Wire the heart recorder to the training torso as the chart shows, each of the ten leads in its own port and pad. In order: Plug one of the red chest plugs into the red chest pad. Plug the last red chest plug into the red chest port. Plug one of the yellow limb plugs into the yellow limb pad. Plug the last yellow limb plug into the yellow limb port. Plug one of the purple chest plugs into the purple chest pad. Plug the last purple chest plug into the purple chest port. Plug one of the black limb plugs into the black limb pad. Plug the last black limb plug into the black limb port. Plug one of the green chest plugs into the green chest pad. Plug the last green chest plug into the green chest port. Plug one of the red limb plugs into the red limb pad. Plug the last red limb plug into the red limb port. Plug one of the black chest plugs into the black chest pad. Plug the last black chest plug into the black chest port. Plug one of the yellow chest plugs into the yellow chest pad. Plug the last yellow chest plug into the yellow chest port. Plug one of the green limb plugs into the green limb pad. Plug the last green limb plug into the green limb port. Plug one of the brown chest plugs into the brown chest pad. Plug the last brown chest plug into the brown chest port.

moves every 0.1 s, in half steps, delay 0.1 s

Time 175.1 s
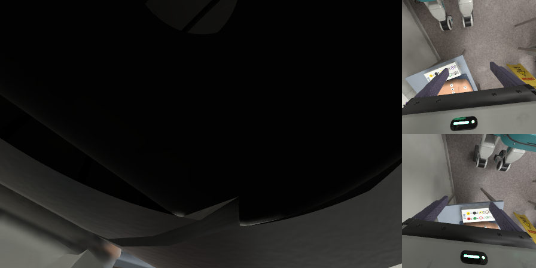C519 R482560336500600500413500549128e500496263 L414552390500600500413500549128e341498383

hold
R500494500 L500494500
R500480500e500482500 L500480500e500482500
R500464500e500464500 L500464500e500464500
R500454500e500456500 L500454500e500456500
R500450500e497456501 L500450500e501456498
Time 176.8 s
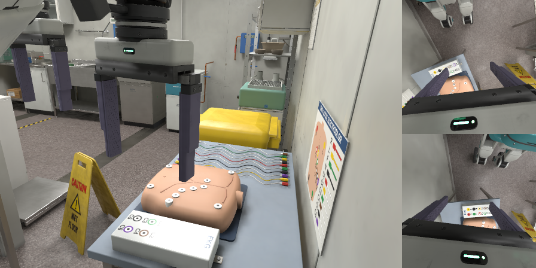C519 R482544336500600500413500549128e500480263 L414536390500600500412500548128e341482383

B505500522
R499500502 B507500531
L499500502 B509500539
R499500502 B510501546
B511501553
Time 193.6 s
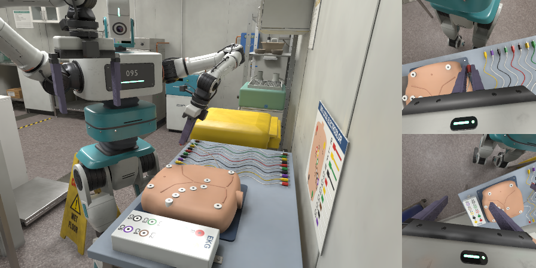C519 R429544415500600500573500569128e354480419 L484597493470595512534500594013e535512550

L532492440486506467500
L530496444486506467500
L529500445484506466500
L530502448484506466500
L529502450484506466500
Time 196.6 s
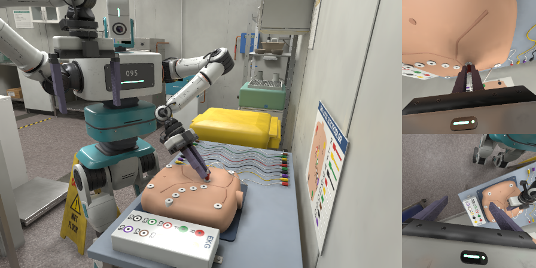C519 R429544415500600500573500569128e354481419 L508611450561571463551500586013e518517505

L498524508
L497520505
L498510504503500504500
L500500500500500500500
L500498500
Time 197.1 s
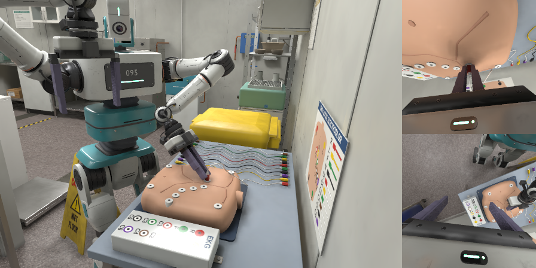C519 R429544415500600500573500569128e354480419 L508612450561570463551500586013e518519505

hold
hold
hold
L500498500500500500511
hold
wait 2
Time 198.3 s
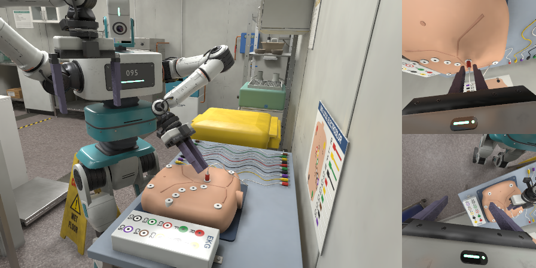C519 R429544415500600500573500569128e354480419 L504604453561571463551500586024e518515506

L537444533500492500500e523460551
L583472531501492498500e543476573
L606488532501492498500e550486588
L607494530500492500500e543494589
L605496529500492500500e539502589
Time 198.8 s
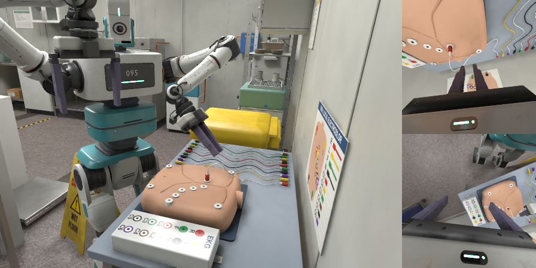C519 R429544415500600500573500569128e354480419 L521593462563571468545500589024e525505522

L606496527500492500500e541528592
L607500528499492497500e544550596
L609504529499492497500e531546587
L607506528501492498500e520542577
L604512526501492498500
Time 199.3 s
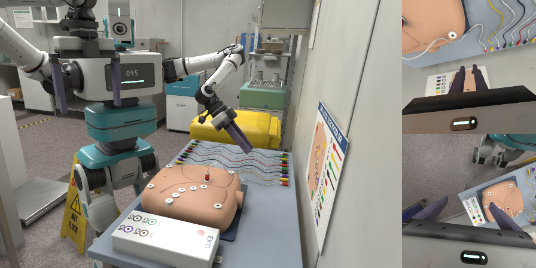C519 R429544415500600500573500569128e354481419 L551593470566570473539500592024e536513547

L601522527498492499500e509538555
L599532526498492499500e508544545
L593548525498492499500e505540528
L583562522499492497500e504532502
L564578516501494498500
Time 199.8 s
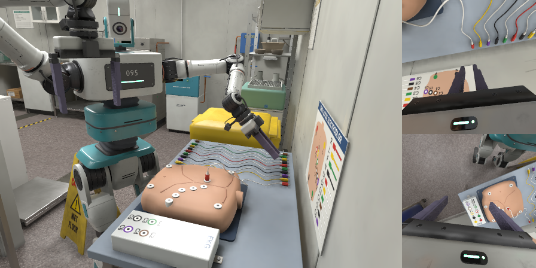C519 R429544415500600500573500569128e354480419 L578603477568570478531500595024e538524561

L541584508500494500500
L520576504e504550484
L507558499498498499500e499544488
L503532499
hold
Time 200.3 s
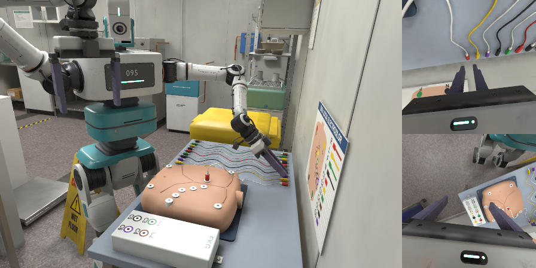C519 R429544415500600500573500569128e354480419 L587621479569569481527500596024e539535557

hold
hold
L504518497500498500505
L509538496
L508540498
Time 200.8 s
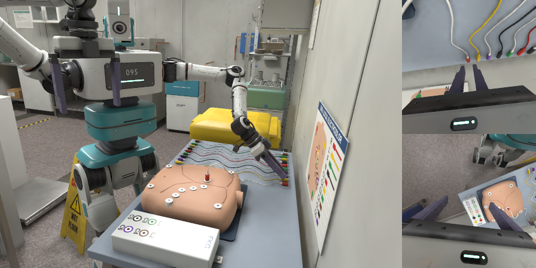C519 R429544415500600500573500569128e354480419 L587625479569569481527500596024e539537556

L505532498
L501524498
L500518500
L500510500
hold
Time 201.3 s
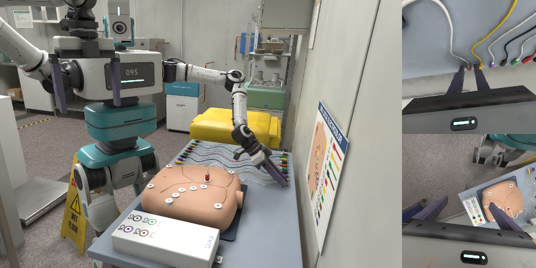C519 R429544415500600500573500569128e354480419 L588632479570569481526500596029e538542553

hold
hold
hold
L500502500500500500471
hold
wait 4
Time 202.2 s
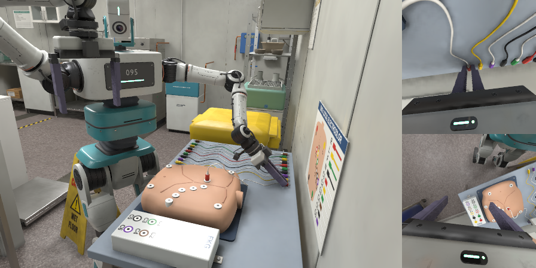C519 R429544415500600500573500569128e354480419 L588632478570569481526500596014e538542553

L500486500501498503500
L498460499502496505500e504468502
L495430493503492511500
L486412488506486519500
L473406479505482525500
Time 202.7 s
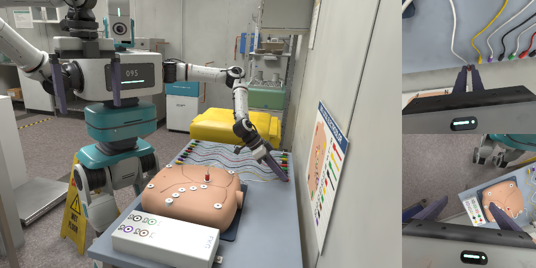C519 R429544415500600500573500569128e354481419 L588624478567572484523500597013e539536553

L461410470505480530500
L450418462505480530500e492454451
L439428453505482530500
L428440448502480530500
L422452442501480532500
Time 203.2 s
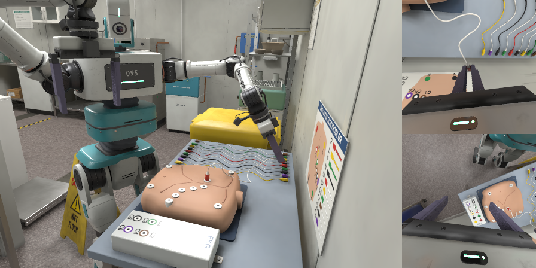C519 R429544415500600500573500569128e354480420 L576600469547588497506500600013e537524544

L419462440499480531500
L416470437497480530500e476490430
L414478436497480530500e472494433
L412484435496480529500e471500435
L412492435493480530500e473508440
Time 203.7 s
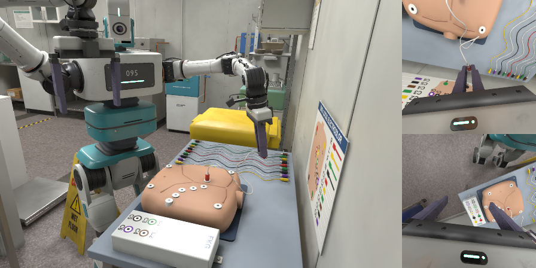C519 R429544415500600500573500569128e354480420 L553589452519598503486500599013e531521525

L413494433493480530500e471514448
L413498433491480529500e473516454
L412502435491480529500e473518461
L412502435488480530500e478520465
L412506435487480529500e482522470
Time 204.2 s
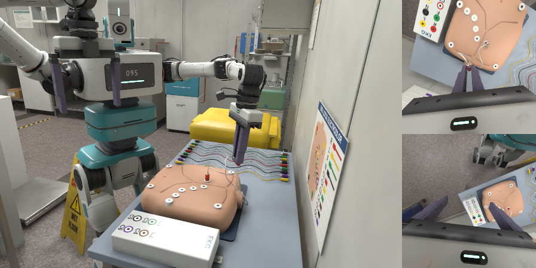C519 R429544415500600500573500569128e354480419 L529588434490599497467500594013e523524510

L413508433487480529500e482522479
L413512433485480528500e486530479
L415516434484480525500e491536486
L414520436483480527500e494536490
L416528437481480526500
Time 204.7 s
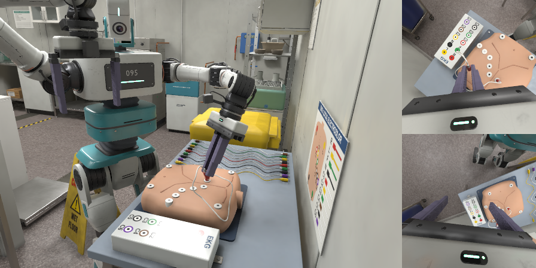C519 R429544415500600500573500569128e354480419 L504591415466592481450500586013e518532503

L419540439481480526500
L427550445481480524500
L440564454481480522500
L460564469483484518500
L481560485488490509500
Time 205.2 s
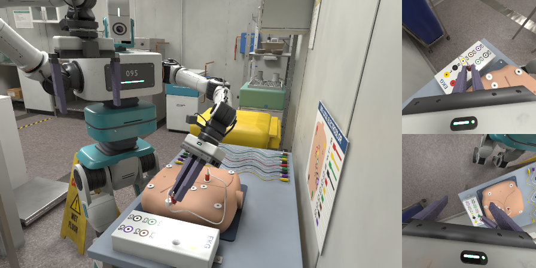C519 R429544415500600500573500569128e354481420 L483603399452577458434499575013e516547502

L494542494494496503500
L498520499
L500504500500500500500
hold
hold
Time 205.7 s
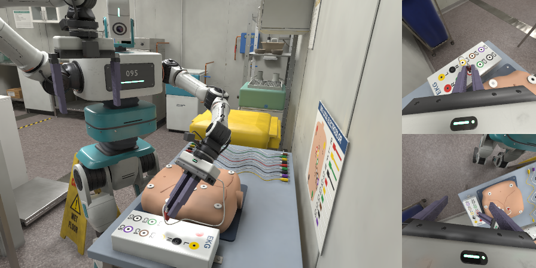C519 R429544415500600500573500569128e354481420 L480612397450572452431500572013e516555504

L500510500
L500518500
L500518500
L502512501
L502512501
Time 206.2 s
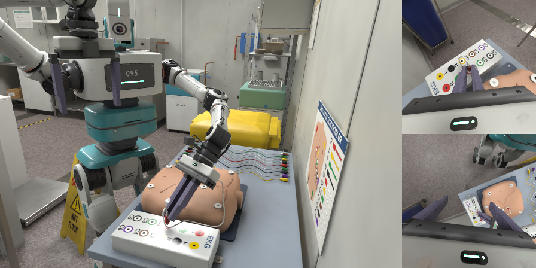C519 R429544415500600500573500569128e354481420 L481615397450572452431500572013e515556504

L502516501503500499500
L503520504504500497500e496498495
L504524505e497498496
L507532508505500496500
L509536509507500495500
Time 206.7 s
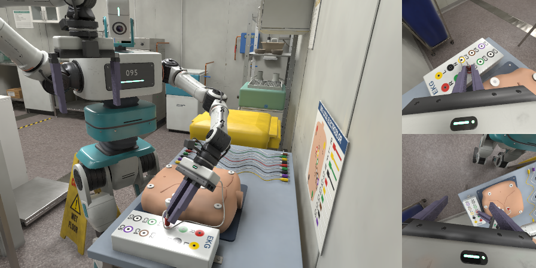C519 R429544415500600500573500569128e354480419 L481618397450572452431500572013e514556504

L509532509
L507528508
L504514505504500497500
L500500500500500500500
L500498500
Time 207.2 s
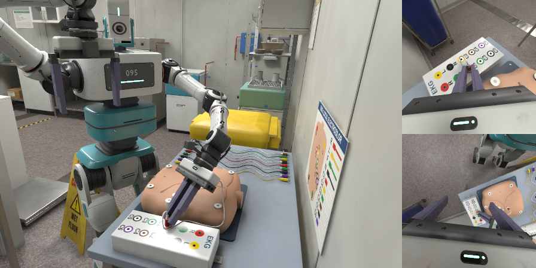C519 R429544415500600500573500569128e354480419 L481618397450572452431500572013e514557504

hold
hold
hold
L500498500500500500511
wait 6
L500498500
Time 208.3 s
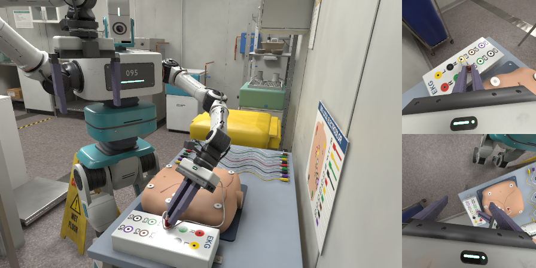C519 R429544415500600500573500569128e354480419 L481618397450572452431500572016e514557504

L504496502
L512476511
L522450523503502499500
L528426529509508491500
L531414530514514483500
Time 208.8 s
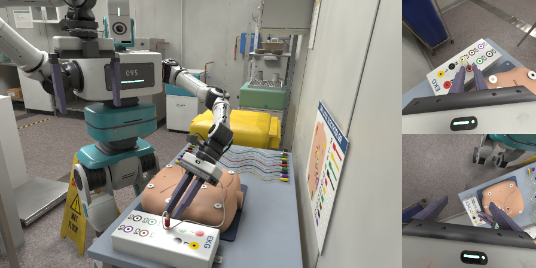C519 R429544415500600500573500569128e354480419 L483612400450573453431500572024e518554506

L548428542519518478500
L565450556519522476500e506434494
L577470564520522475500e506442501
L582482567519520474500
L581488569517520473500
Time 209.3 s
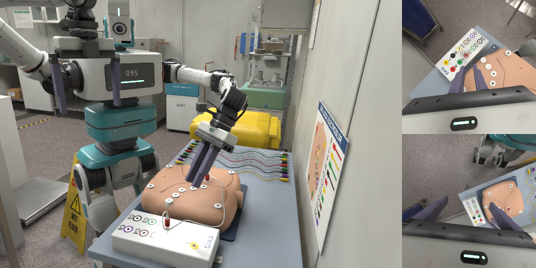C519 R429544415500600500573500569128e354481420 L498595413460588473444500583024e521536506

L581490569515522472500
L583496570515522472500
L582498567515522472500e514470525
L582498567513520471500
L582498567511520472500
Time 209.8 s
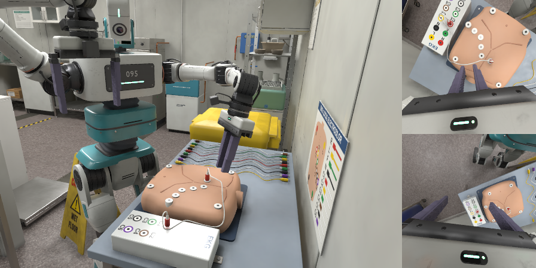C519 R429544415500600500573500569128e354481420 L521593432482598492462500593024e525528512

L584500568509520471500
L584500568508520468500
L581500569508520468500e523480551
L581504569507520470500e522480557
L582506567504522471500
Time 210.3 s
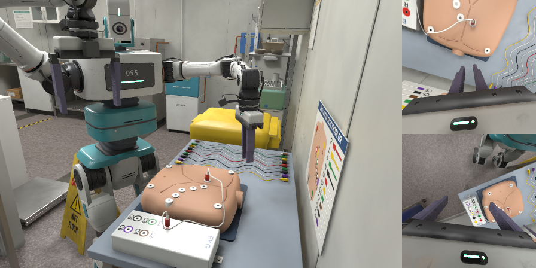C519 R429544415500600500573500569128e354480419 L544593451511599502481500598024e532523525

L582510567504522471500
L582514567503520470500
L580520566501520469500e515500574
L579528565499520468500
L577534564499520468500
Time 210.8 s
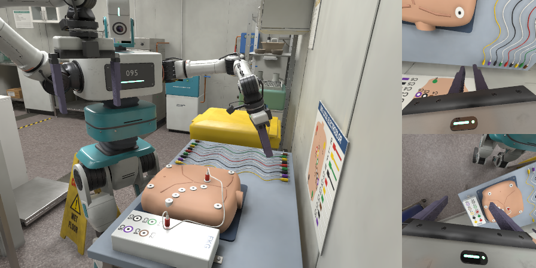C519 R429544415500600500573500569128e354481419 L567596470539592499502500600024e537522544

L574546560498520470500
L568558555495520470500
L553570544494518469500
L538574532495516472500e499536531
L520566518496514482500
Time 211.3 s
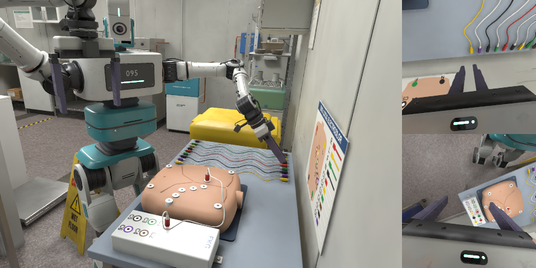C519 R429544415500600500573500569128e354481419 L586610485563576487520500598024e538531564

L508552506497508489500
L503530504
hold
hold
hold
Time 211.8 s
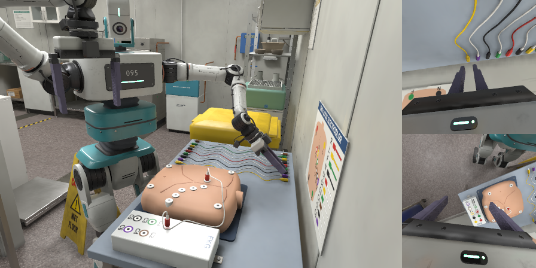C519 R429544415500600500573500569128e354480419 L588622488569570481527500596024e538536565

hold
L508520498500502500505
L514538496
L511540497
L506530497
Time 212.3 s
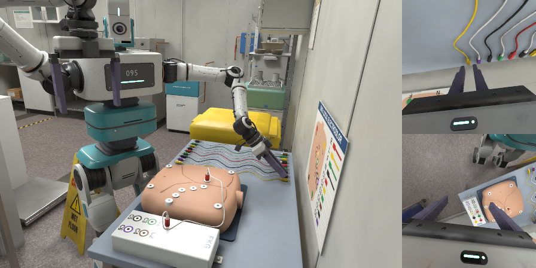C519 R429544415500600500573500569128e354480419 L590627487569570480528500596029e538538564

L503524499e500508487
L500518500e500504491
L500510500e500502496
hold
hold
hold
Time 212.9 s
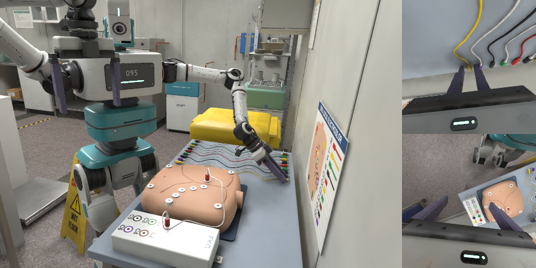C519 R429544415500600500573500569128e354480419 L591632487569570480528500596029e538540561

L499502502500500500470
hold
hold
hold
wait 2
L500488500501498503500
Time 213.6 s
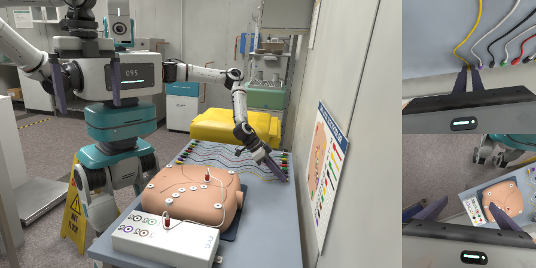C519 R429544415500600500573500569128e354480419 L591632487569569480528500596013e538541561

L501460498502496505500
L498434495503492511500
L491420491505486521500
L485416485505480528500e501446478
L480418478506480531500
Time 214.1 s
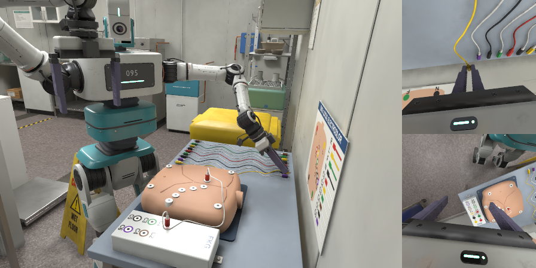C519 R429544415500600500573500569128e354480419 L590619486564576486522500598013e538534562

L472424471506480531500
L463430464505480530500
L455438458502480530500
L451448451500480530500
L449456448500480530500
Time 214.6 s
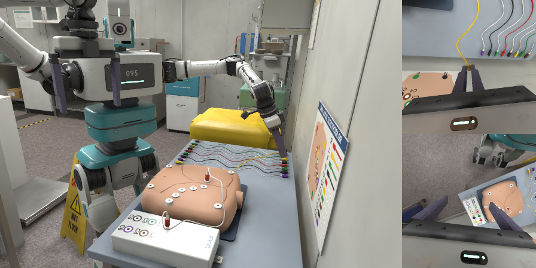C519 R429544415500600500573500569128e354481420 L581599477540592499502500600013e538523550

L445464446497480530500
L442474444497480530500e483490434
L440480443496480529500
L439484440494480528500
L439492440494480528500
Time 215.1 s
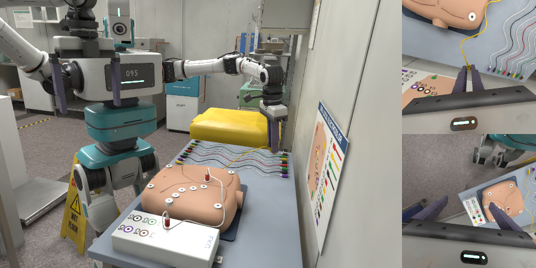C519 R429544415500600500573500569128e354481420 L566589462512599502483500599013e534521532

L440496438494480528500
L440498438491480529500
L437502439489480528500
L439502440488480527500e485516469
L439504440488480527500e485516476
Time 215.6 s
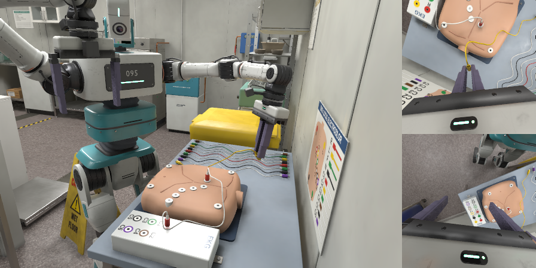C519 R429544415500600500573500569128e354481420 L548588445484599494464500593013e528525517

L438508437486480526500e490522481
L440512438486480526500e491522486
L441512441484480525500e500528496
L441518441482480525500e504534505
L441524441482480525500
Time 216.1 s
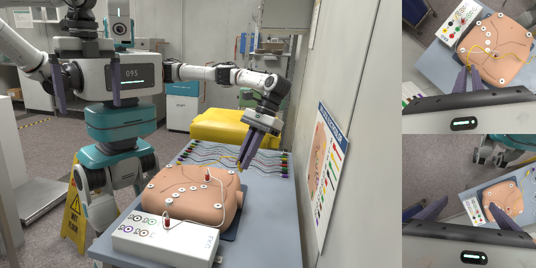C519 R429544415500600500573500569128e354481420 L531591428463590477447500585013e525531512

L445534446482480525500
L451546451481480524500
L464552465482484520500
L481550481486488513500
L491536491493494505500
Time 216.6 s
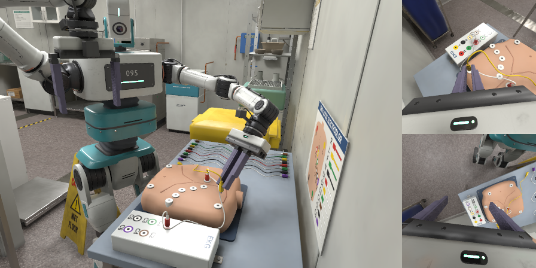C519 R429544415500600500573500569128e354480419 L517601414450575456433499574013e527545515

L496518498
L500504500500500500500
hold
hold
hold
L500508500
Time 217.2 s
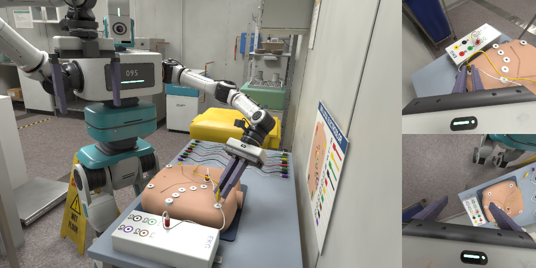C519 R429544415500600500573500569128e354480419 L516606413450572452431500572013e527549517

L500518500
L500518500
L500512500
L500512500
L501514503503500499500
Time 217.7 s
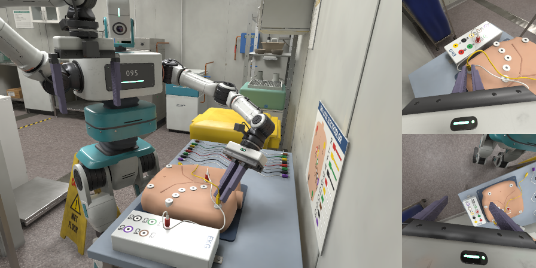C519 R429544415500600500573500569128e354480419 L516609413450572452431500572013e526551516

L501514503
hold
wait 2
L503518504504500497500
L504526505505500496500
L505534507506500494500
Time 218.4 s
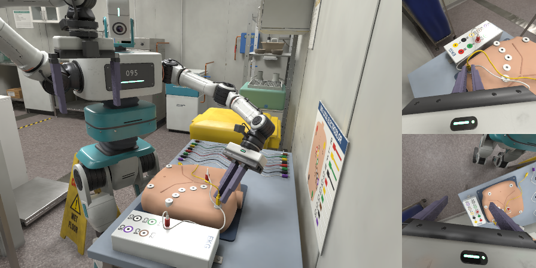C519 R429544415500600500573500569128e354480419 L516610413450572452431500572013e525551516

L509540509507500495500
L509536509
L504530505
L502516501504500497500
L496504498500498500500
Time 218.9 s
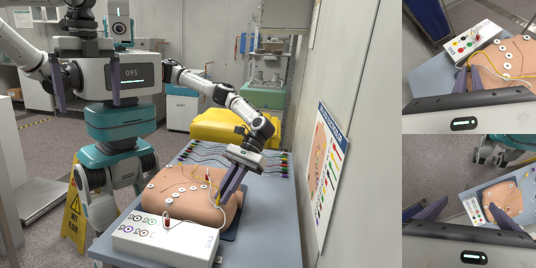C519 R428544415500600500573500569128e354480419 L517612414450572452431500572013e525552515

L496500498e506494506
L496500498500500500500e502492496
hold
hold
L496490498
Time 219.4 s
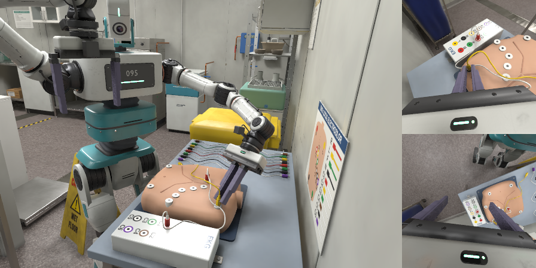C519 R429544415500600500573500569128e354481419 L517612414450572452430500572013e526551516

L496480498
L496468498
L496462498
L498476499
L502498501
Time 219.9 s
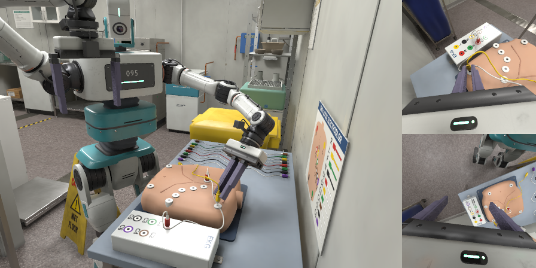C519 R429544415500600500573500569128e354480419 L516606413450572452431500572013e527548517

hold
hold
hold
L500512500
L500522500
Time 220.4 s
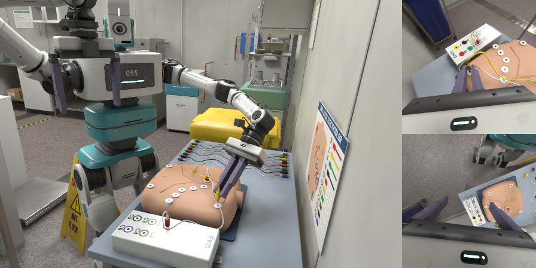C519 R429544415500600500573500569128e354480419 L516606413450572452431500572013e527548517

L500520500
L501514498
L502512501
L502514501501500498500
L504514502
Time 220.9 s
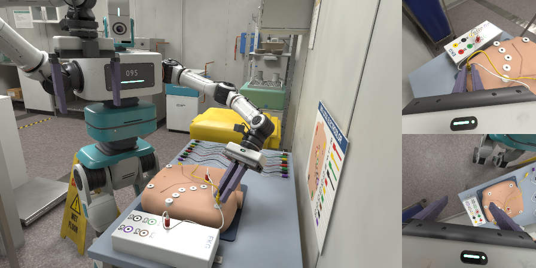C519 R429544415500600500573500569128e354480419 L516610413450572452431500572013e526551516

hold
hold
L504518502504500497500
L504526505
L508534506506500497500
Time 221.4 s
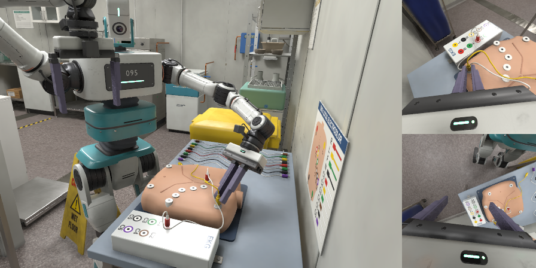C519 R429544415500600500573500569128e354480419 L516611413450572452431500572013e525551516

L510540507508500493500
L509534509
L508530506
L504516505503498499500
L500502500500498500500
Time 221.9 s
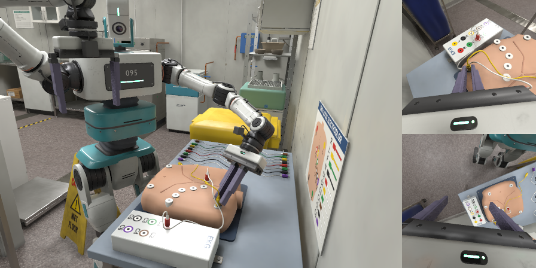C519 R428544415500600500573500569128e354480419 L516612413450572452431500573013e525552515

L500500500500500500500
L500500500500500500500
hold
hold
L500500500500500500511
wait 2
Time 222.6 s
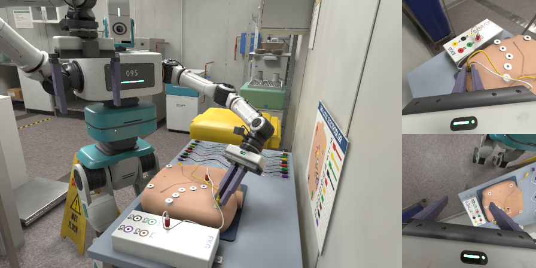C519 R429544415500600500573500569128e354480419 L516612413450572452431500572013e525552516

hold
hold
hold
L502494501
L512474511
L524452522500504500500
